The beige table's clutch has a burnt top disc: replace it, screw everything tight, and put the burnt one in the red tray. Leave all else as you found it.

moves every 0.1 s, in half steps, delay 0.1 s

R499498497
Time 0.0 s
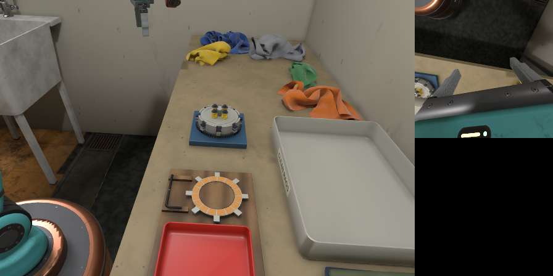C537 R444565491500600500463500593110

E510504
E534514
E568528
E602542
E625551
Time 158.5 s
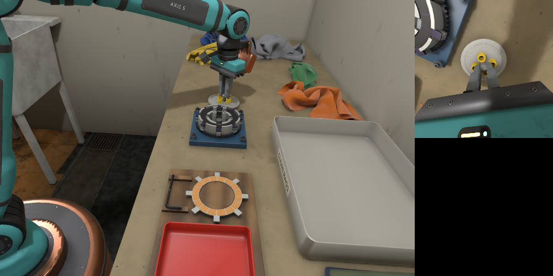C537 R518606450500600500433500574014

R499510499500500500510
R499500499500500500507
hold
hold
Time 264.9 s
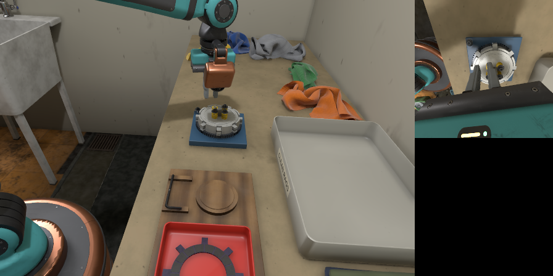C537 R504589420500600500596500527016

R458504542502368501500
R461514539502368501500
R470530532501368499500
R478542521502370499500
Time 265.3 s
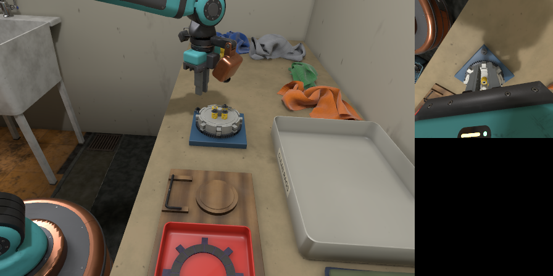C537 R497591427500600500550501587016

R489550509502384499500
R495548503500406500500
R498534500500440500500
hold
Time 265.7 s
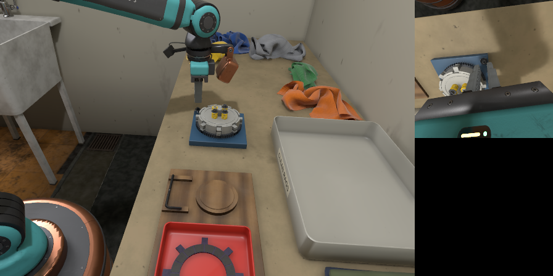C537 R495600429500600500483500599016

hold
hold
hold
R500512498
R500524498
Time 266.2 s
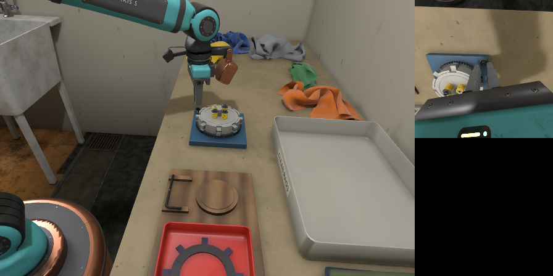C537 R495600429500600500479500598016

R500530498
R498526500
R498514500
hold
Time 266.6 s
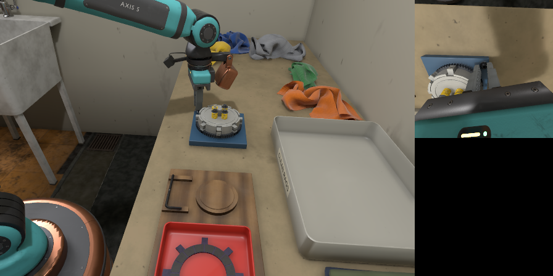C537 R496605429500600500479500598016

hold
R498498498500500500484
hold
hold
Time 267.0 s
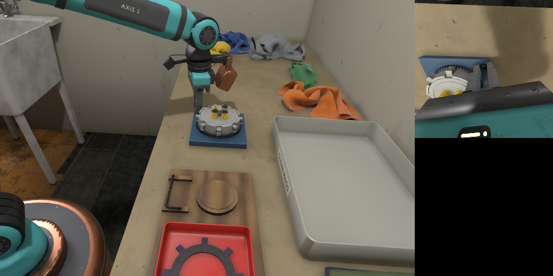C537 R496606429500600500479500598009

hold
hold
hold
R498476500500480500500
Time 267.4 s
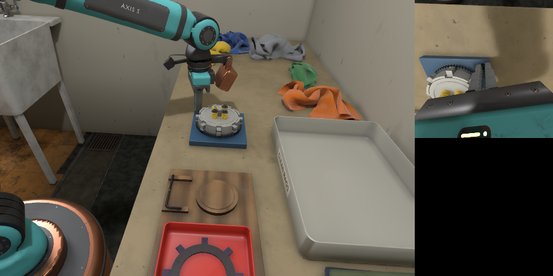C537 R496606429500600500479500598008

R498456500500454500500
R498442500502418500500
R499442497502390501500
R501448498502372501500
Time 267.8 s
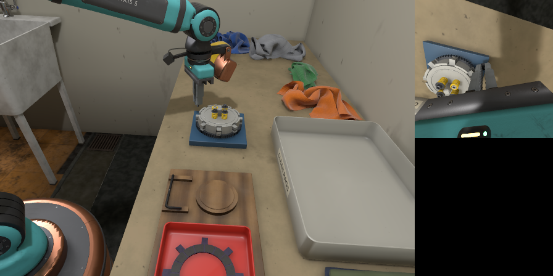C537 R495599429500600500451500587008

R502448497500364500500
R507456490500364500500
R514460481500366500500
R520472473500366500500
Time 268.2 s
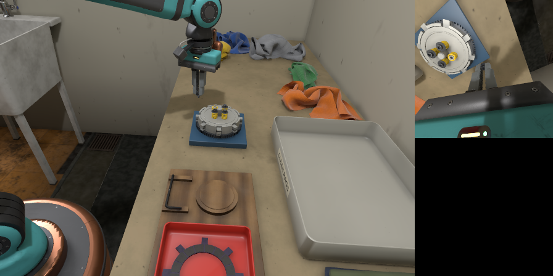C537 R496591428500600500404500527008

R525482469500368500500
R529490467500368500500
R530494466500368500500
R531498463500368500500
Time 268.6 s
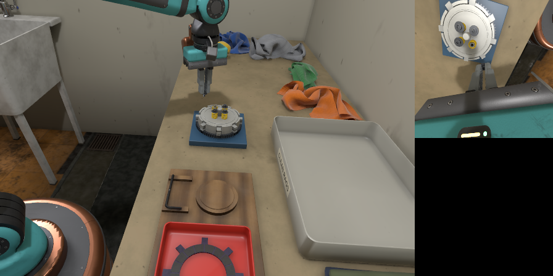C537 R501588423500600500412500452008

R530498463500368500500
R529500464500368500500
R525506469500372500500
R519512477500384500500
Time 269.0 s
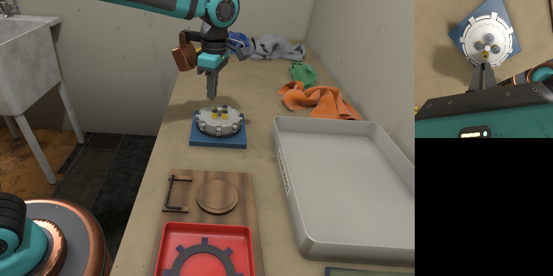C537 R506589417500600500471500404008

R511510485500420498500
R504506492
hold
hold
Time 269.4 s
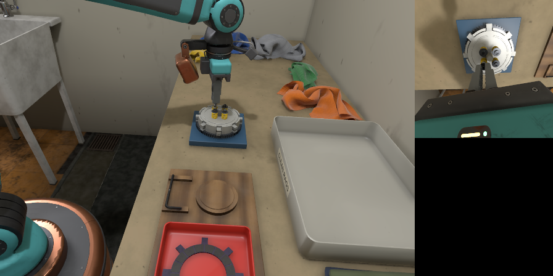C537 R508590415500600500515500401008

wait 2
R498500500
R498504500500498500500
R498508500
R498510500
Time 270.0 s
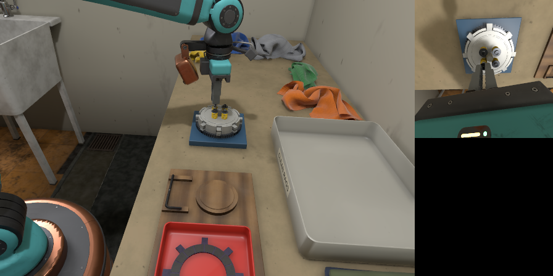C537 R508591415500600500516500401008

R498510500
R498508500500508500500
R500504500500546500500
R498500500500588500500
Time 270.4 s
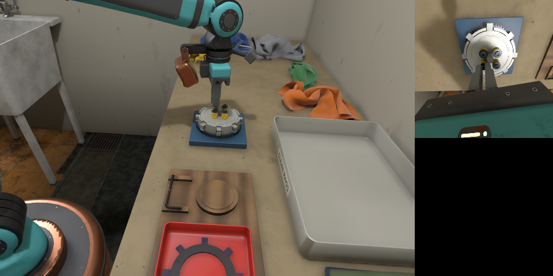C537 R508593415500600500514500401008

R500500500500622500500
R500500500500634500500
R500500500500638500500
R499500498500638500500
